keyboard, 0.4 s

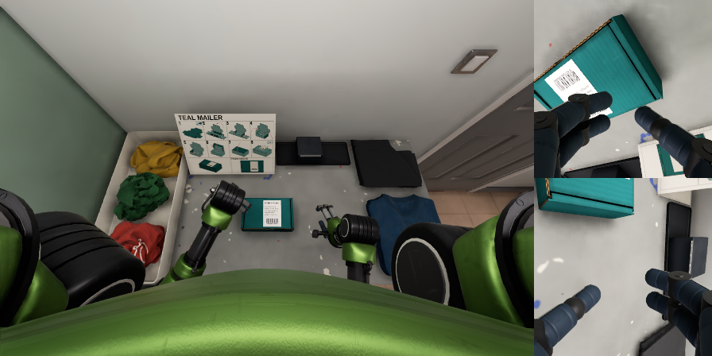R 205 740 189, -17 75 63, -8 -65 75, 40, tips 0 -29 146, 12 28 146, -12 28 147. L -96 738 239, 28 96 5, -75 19 63, 20, tips 0 19 146, 12 -18 147, -12 -18 147. Base. Head 0 65. Camera 903, 0 90 43, 100 0 0

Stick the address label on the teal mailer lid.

R> x1 L> a33 r2 w14 i1 q2 l4
